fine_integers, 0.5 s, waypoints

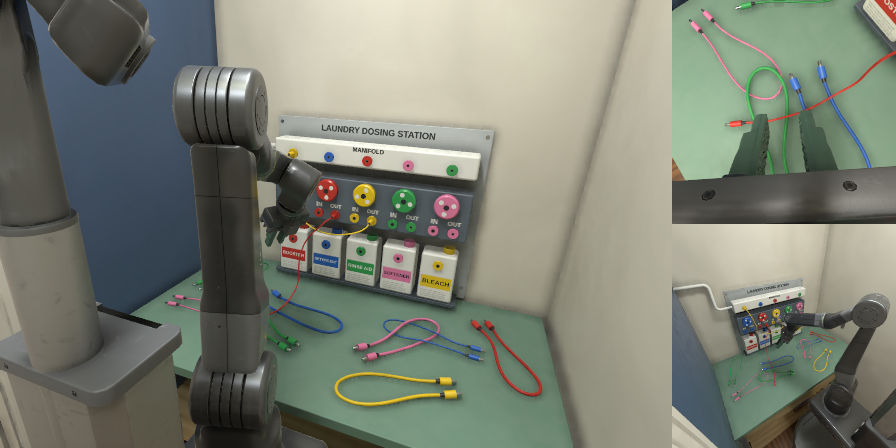R 473 154 271, 28 47 -84, 86 -51 0, 25. Base. Camera -345 -300 663, 89 31 -35, 34 -94 4
47266,15422,27077,-24020,-13682,-7204,2539,0,0,0

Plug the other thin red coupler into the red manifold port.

43401,19819,17073,-15178,-21278,-4656,2539,-2,15,0
